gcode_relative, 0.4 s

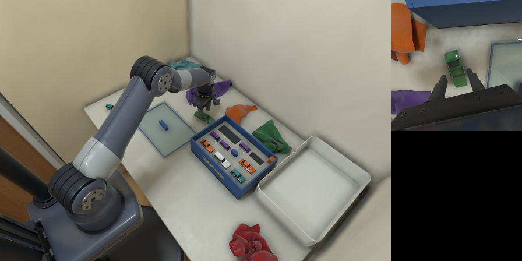R 652 161 849, 0 0 -100, -97 -23 0, 49. Base. Camera 150 -399 1690, 38 47 -80, 78 -63 -1

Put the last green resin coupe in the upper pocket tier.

G91 G1 X-0.2 Y-2.2 Z-12.9 A0.0 B0.0 C0.5 S49.2
